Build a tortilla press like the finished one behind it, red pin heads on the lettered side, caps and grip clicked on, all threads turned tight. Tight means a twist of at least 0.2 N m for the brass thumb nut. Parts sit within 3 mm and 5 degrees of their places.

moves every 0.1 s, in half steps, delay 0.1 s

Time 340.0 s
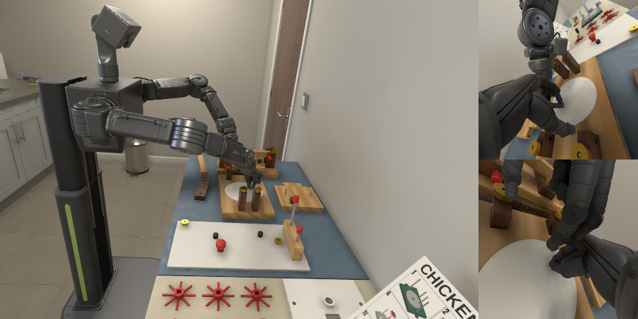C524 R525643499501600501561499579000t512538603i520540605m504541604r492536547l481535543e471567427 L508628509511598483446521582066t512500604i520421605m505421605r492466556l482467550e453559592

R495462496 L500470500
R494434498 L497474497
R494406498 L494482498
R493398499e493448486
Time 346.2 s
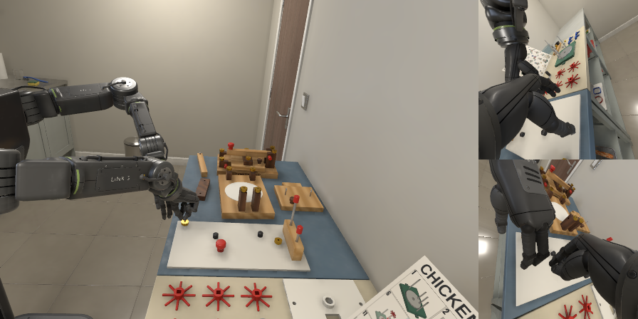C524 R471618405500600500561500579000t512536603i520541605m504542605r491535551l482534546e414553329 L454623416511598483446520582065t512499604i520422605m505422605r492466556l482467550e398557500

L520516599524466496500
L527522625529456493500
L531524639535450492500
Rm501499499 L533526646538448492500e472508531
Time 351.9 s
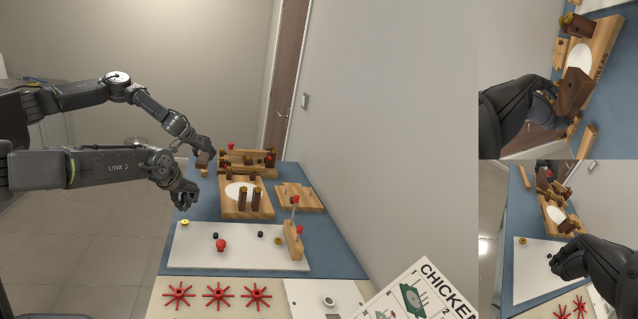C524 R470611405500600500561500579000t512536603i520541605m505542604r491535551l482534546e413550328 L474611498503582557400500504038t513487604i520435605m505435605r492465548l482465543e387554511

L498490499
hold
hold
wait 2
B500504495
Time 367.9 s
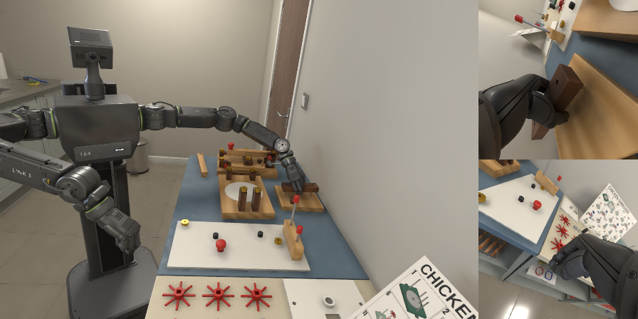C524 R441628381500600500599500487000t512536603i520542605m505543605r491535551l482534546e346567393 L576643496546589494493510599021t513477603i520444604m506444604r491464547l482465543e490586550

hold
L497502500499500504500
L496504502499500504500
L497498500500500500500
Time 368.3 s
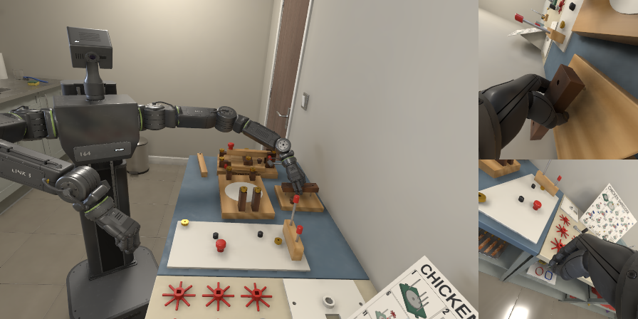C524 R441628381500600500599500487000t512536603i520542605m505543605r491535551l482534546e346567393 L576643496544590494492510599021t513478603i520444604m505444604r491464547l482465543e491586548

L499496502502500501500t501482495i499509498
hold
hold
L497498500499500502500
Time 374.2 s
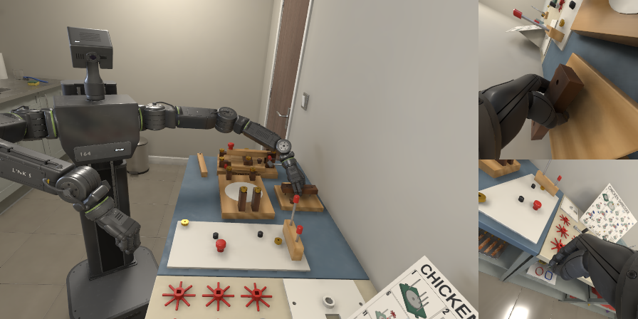C524 R441628381500600500599500487000t512536603i520542605m505543605r491535551l482534546e346567393 L576645497540591495490509599021t513477603i520443604m506444604r491464547l482465543e491586548

L470496499
L467496499
L466496498
L468496497
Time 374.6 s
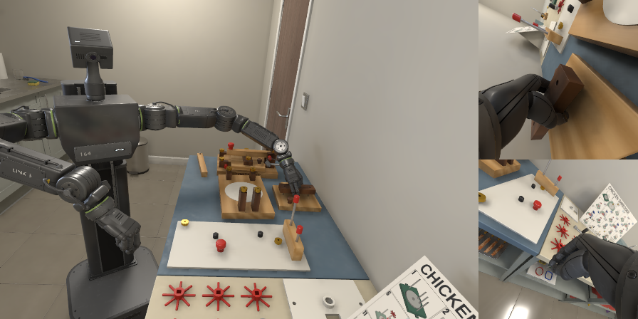C524 R441628382500600500599500487000t512536603i520542605m505543605r491535551l482534546e346567393 L572645497541591496490509599021t513477603i520443604m506444604r491464547l482465543e489586552

L472496500
L477496499
L484496500
hold
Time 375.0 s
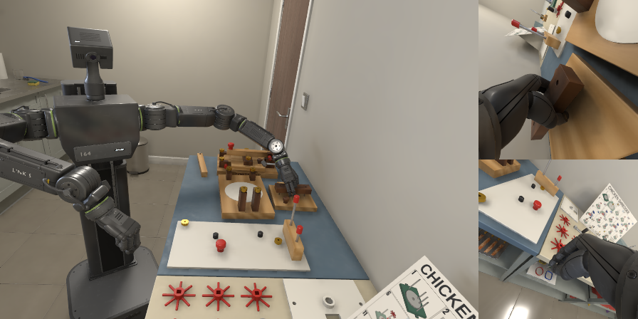C524 R441628381500600500599500487000t512536603i520542605m505543605r491535551l482534546e346567393 L568645497541591496490509599021t513477603i520443604m506444604r491464547l482465543e488585556

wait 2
Lt500487497i499507498m499505498
Lt500496499i500503499m500502499
Lt500501500i500499500m500499500
Lt500501500i500499500m500499500
Lt500501500i500498500m500498500
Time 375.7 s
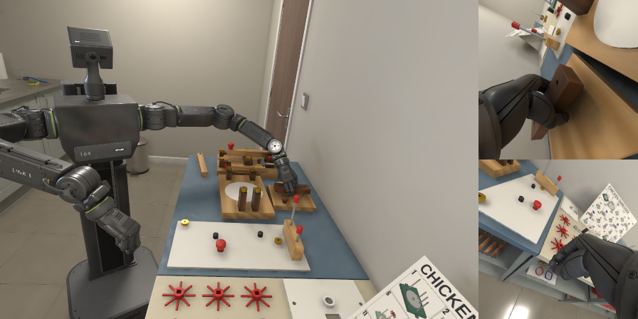C524 R441628381500600500599500487000t512536603i520542605m505543605r491535551l482534546e346567393 L568645497540591495490509599024t513479603i520443604m506443605r491464547l482465543e487585557

Lt500502500i500498500m500498500
Lt500506501i500494501m500493500r500501501l500500501
Lt500513501i500488501m500486500r500502503l501502502
Lt500515501i500490501m499487500r500501505l501502504
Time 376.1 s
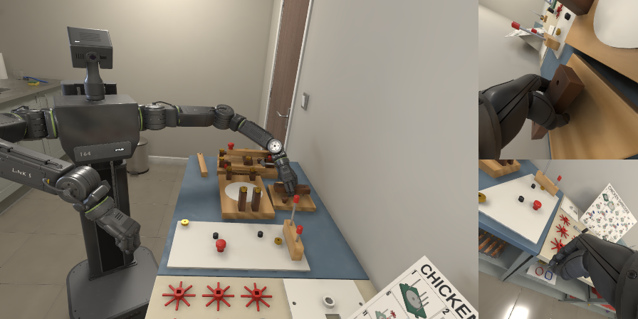C524 R441628381500600500599500487000t512536603i520542605m505543605r491535551l482534546e346567393 L567645497541591495490509599030t513482604i520439604m506439605r491464547l482465543e487585557

Lt501514500m500493500r500501504l500501503
L497500500t501510499m500499500l500500502
Lt502507499i500499500r500500502l500500501
Ll500500501
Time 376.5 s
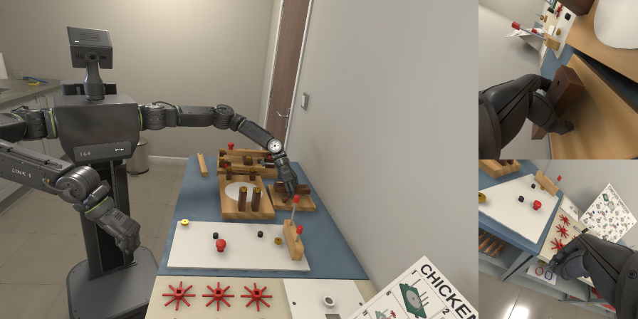C524 R441628381500600500599500487000t512536603i520542605m505543605r491535551l482534546e346567393 L567645497541591496490509599056t512496604i520429605m506427605r491466552l482467547e487585557

Lt502502500r500500502l500500501
Lt502501500r500500502l501500501
Lt503499501l501500501
Lt503499501r500500502l501500501
Lt503498501r500500501l500500502
Lt503497500
hold
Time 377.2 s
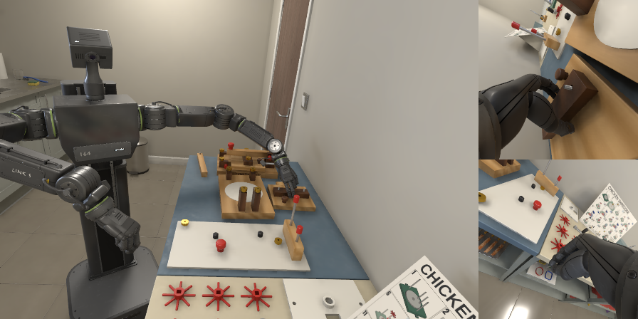C524 R441628382500600500599500487000t512536603i520542605m505543605r491535551l482534546e346567393 L567645497541591496490509599056t512497604i520429605m506428605r492466555l482467550e487585557

Lt503496500
Lt504496500
Lt504495500
Lt504495501
Lt504495501
Lt504495501
Lt504494500
L496492499t504498500i500497500m500497500
L496476499
L497460500m500498500
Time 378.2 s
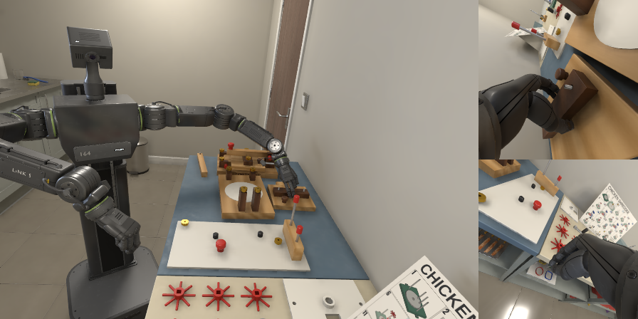C524 R441628381500600500599500487000t512536603i520542605m505543605r491535551l482534546e346567393 L567644497540591496490509599054t514493605i520427605m506426605r492466555l482467550e487585557

L497446500t499502500
L496446502t497502500
L496458499t497502500
L497472500
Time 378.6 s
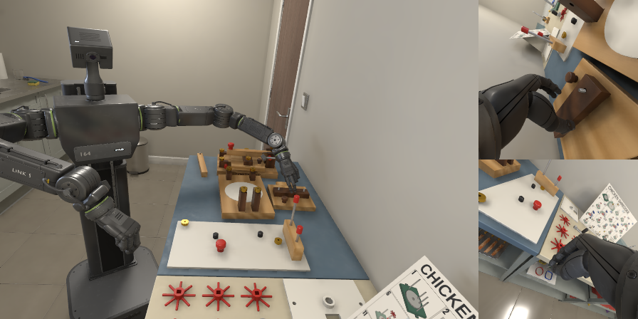C524 R441628382500600500599500487000t512536603i520542605m505543605r491535551l482534546e346567393 L567637497541591495490509599057t514495605i520426605m506425605r492466555l482467550e487585558

hold
hold
hold
hold
Lt500501500i500499500m500501500
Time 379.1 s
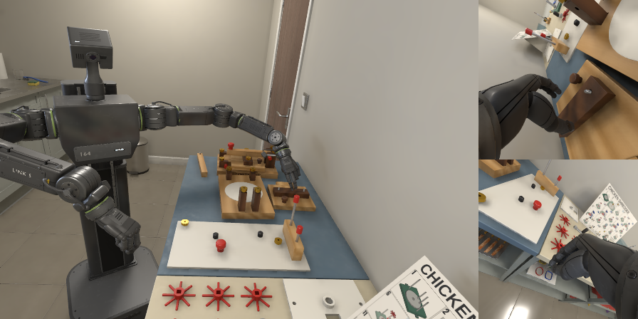C524 R441628382500600500599500487000t512536603i520542605m505543605r491535551l482534546e346567393 L567635497540591495490509599057t513496605i520426605m506425605r492466555l482467550e486584559

Lt500504500i498495500m499510498
Lt500509500i496490500m498526486
Lt500512499i494488499m499535467
Lt500511498i495491498m501525463
Lm501511474
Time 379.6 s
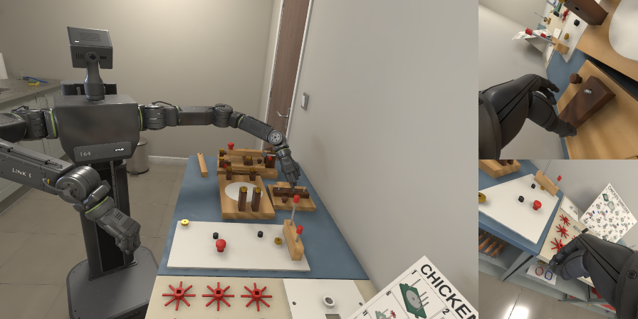C524 R441628381500600500599500487000t512536603i520542605m505543605r491535551l482534546e346567393 L567635497540591495490509599058t513504605i516415605m504453589r492466555l482467550e486584559

hold
Lt500501500m500501496
hold
Lm500500499
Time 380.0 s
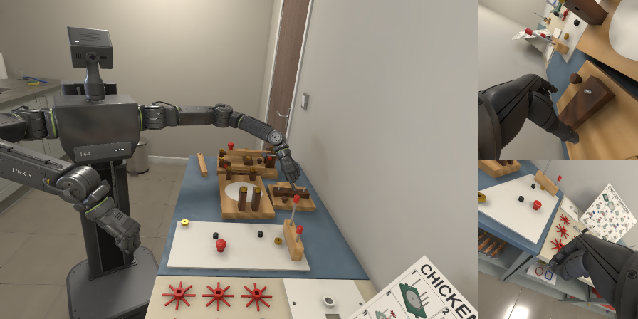C524 R441628381500600500599500487000t512536603i520542605m505543605r491535551l482534546e346567393 L567635497541591495490509599059t513511603i513414605m505464563r492466555l482467550e486584559

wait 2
L494474498t500493501i500502500
L490452490500498500500t500488501i500508500
L472434459501492498500t500485501i500511500
L451432424504484498500t500487500
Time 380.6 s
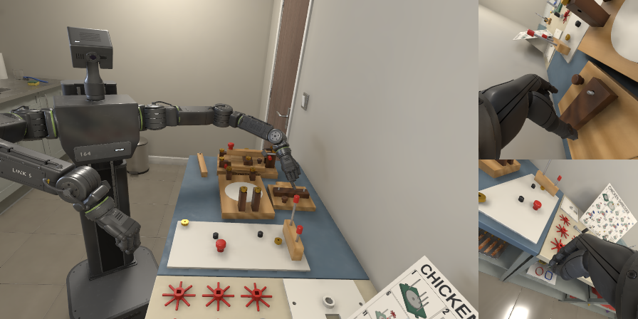C524 R441628381500600500599500487000t512536603i520542605m505543605r491535551l482534546e346567393 L567632496541591496490509599050t513504604i513418606m505464562r492466555l482467550e486584559

L433442389505476497500t500488500i500509499
L423456370507470495500t500494500
L418468360506468492500t500495500i500505500
L416474356506468492500t499500500e531476424
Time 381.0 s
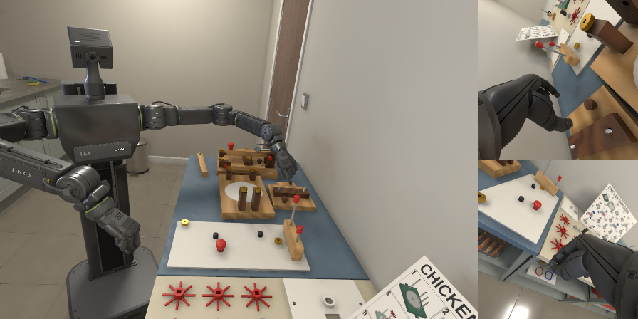C524 R441628382500600500599500487000t512536603i520542605m505543605r491535551l482534546e346567393 L558622482542591503479506598029t513489604i513431605m505464562r492466555l482467550e487583558

L417476355506466492500t500494500i500507500m500500499r500500499l500500499e534466401
L423480351506464492500t500499500i499502500m501500500r501500500l501500500
L444490348508456491500t501495500i500505500r501500500
L471504342510448490500t500501500i500499500m500500501r500500501
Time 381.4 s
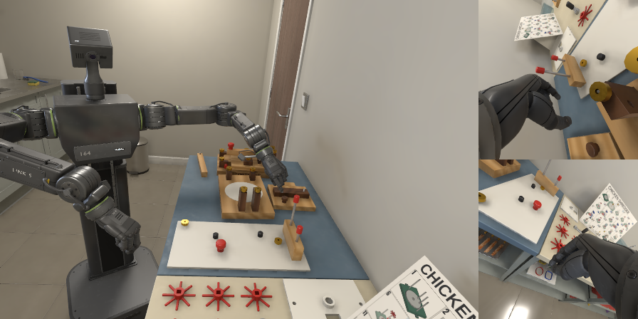C524 R441628382500600500599500487000t512536603i520542605m505543605r491535551l482534546e346567393 L545619458543589515461503592023t513486605i513436605m505464562r492466555l482467550e492578544

L504522343512442489500t500501500
L523540351513440487500t500501500
L527568382510450490500e456532288
L519592420506464492500e452548337
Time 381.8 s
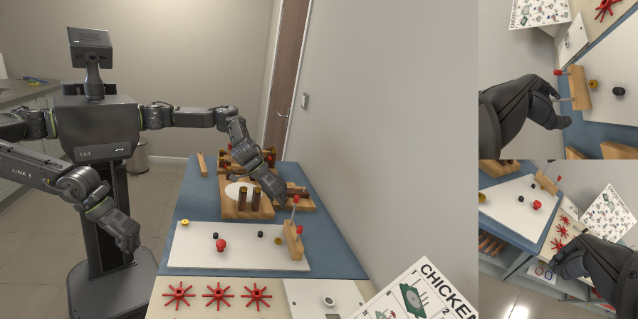C524 R441628381500600500599500487000t512536603i520542605m505543605r491535551l482534546e346567393 L543621433541585534435500576024t513486605i513435605m505464563r492466556l483467550e493575510

L510602459504480495500
L504594485501490496500
L503574500
L500550503
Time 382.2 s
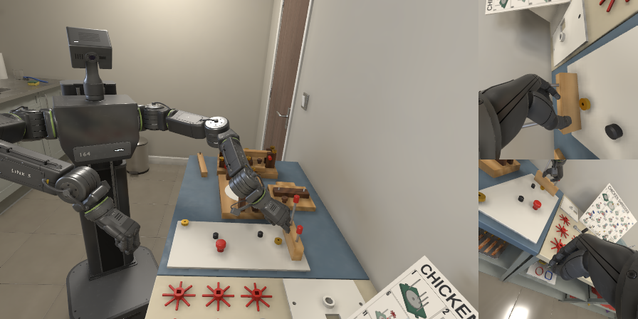C524 R441628381500600500599500487000t512536603i520542605m505543605r491535551l482534546e346567393 L545636423537582544424500565024t513486605i513435605m505464563r492466556l483467550e486583489

L500528503
L497512503
hold
hold
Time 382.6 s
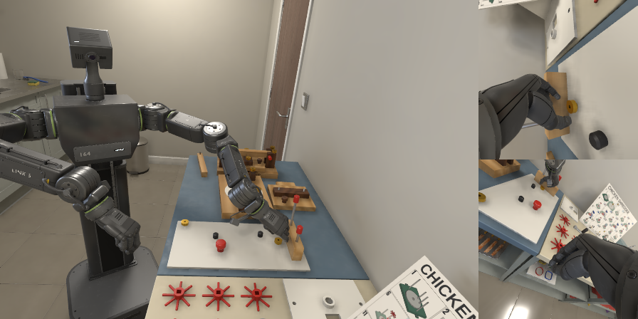C524 R441628381500600500599500487000t512536603i520542605m505543605r491535551l482534546e346567393 L546643423537582544423500564024t513486605i513435605m505464563r492466556l483467550e485587487

hold
hold
hold
L499498504
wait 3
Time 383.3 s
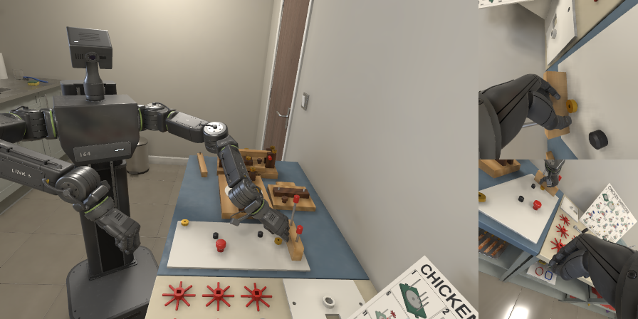C524 R441628381500600500599500487000t512536603i520542605m505543605r491535551l482534546e346567393 L546643423537582544423500564024t513486605i513435605m505464563r492466556l483467550e486587488

L497498500
hold
L497500500t500497500i500502500
L497510500t500495500i500504500
L497520500500502500500t500495500i500504500
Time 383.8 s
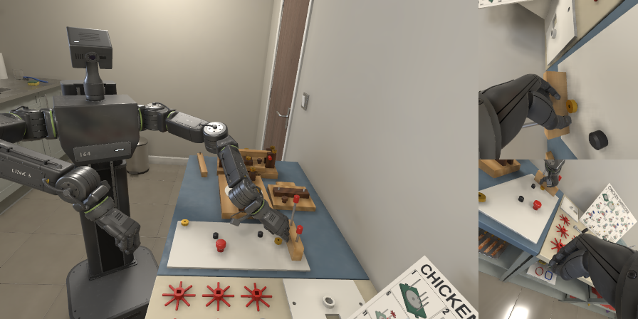C524 R441628381500600500599500487000t512536603i520542605m505543605r491535551l482534546e346567393 L546644423537582544423500564022t513485605i513436605m505464563r492466556l483467550e485587488

L496524502t500495500i500504500
L496522502t500496500i500504500
L497514503t500496500i500504500
Lt500495500i500504500
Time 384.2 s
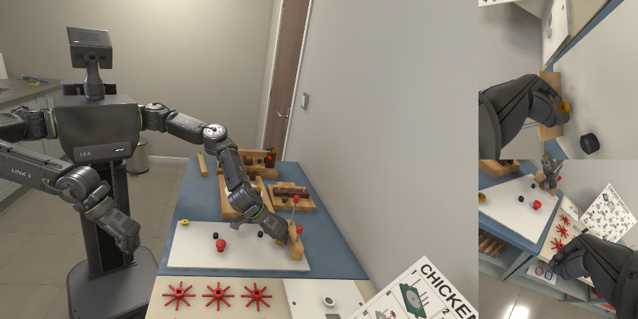C524 R441628381500600500599500487000t512536603i520542605m505543605r491535551l482534546e346567393 L546647423537582544424500565014t513479605i513441605m505464563r492466556l483467550e485589487

Lt500495500i500504500
Lt500499500i500501500
Lt500495498i500506498m500500499r500500499l500500499
Lt501490497i501511497m500500497r500500497l500500498
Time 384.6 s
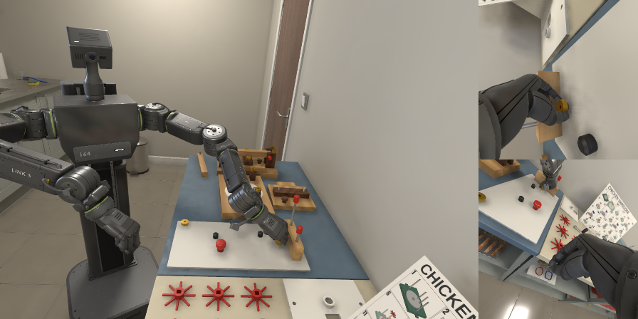C524 R441628381500600500599500487000t512536603i520542605m505543605r491535551l482534546e346567393 L546648423537582544424500565011t513477605i513442606m505464563r492466556l483467550e485589487

Lt502487496i502513496
Lm500500497r500500497l500500498
Lt501487496m500500497l500500498
Li501512497r500500498
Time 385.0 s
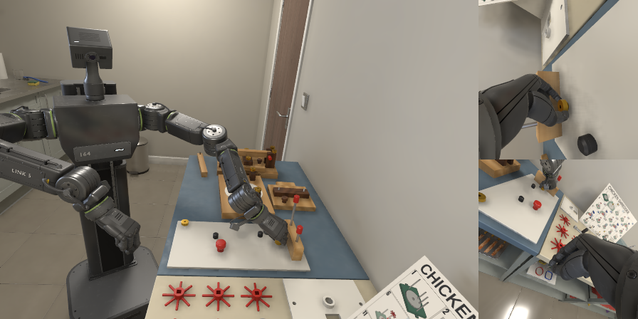C524 R441628381500600500599500487000t512536603i520542605m505543605r491535551l482534546e346567393 L546648423537582544424500565009t513476604i513444605m505464559r492466553l482467548e485589487

Lm500500497r500500498l501500498
hold
L496484502i502513496m500500497r500500498l500499498
L496460502
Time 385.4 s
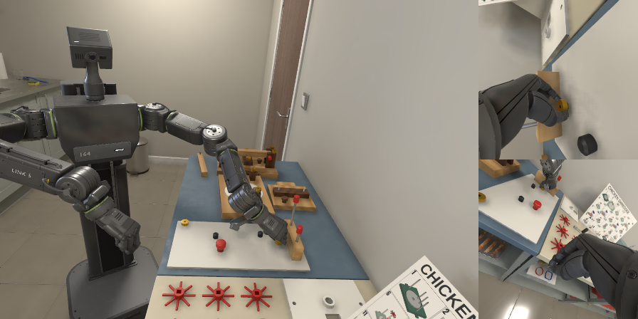C524 R441628381500600500599500487000t512536603i520542605m505543605r491535551l482534546e346567393 L546648423537582544424500565009t513475604i513443605m505463556r492466550l483467545e485589487

L497424500
L499388502m500499498r500499498l500499499
L497362503e505436509
L496348502e500428503
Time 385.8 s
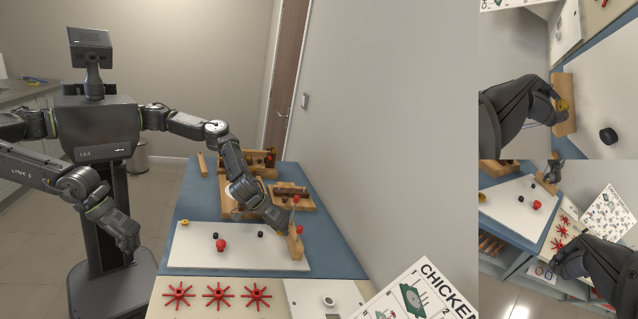C524 R441628381500600500599500487000t512536603i520542605m505543605r491535551l482534546e346567393 L546636423537582543424500565009t513475604i513444605m505463553r492466548l482466544e486585489

L496342502e494426498
L496342502t500488497r499499499l500500499
L503348515500496500500e487434497
L515360541500492500500e489428507
